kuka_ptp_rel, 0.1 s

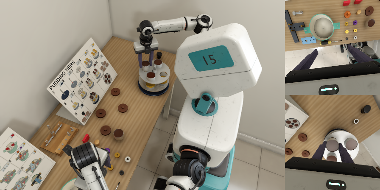R joints 120 61 -112 100 -75 92 -93, 449 -343 158, 0 0 -100, -78 -63 1, 51. L joints 130 75 -98 110 112 -115 40, 346 379 262, 0 0 -100, 0 -100 0, 128. Torso joints 300. Base. Camera 110 541 1123, 22 -55 -80, -92 -38 1

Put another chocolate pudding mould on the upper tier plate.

R: PTP_REL {A1 -0.54, A2 0.17, A3 -0.15, A4 0.28, A5 -0.41, A6 -0.60, A7 0.08}
R: GRIP(41.6)
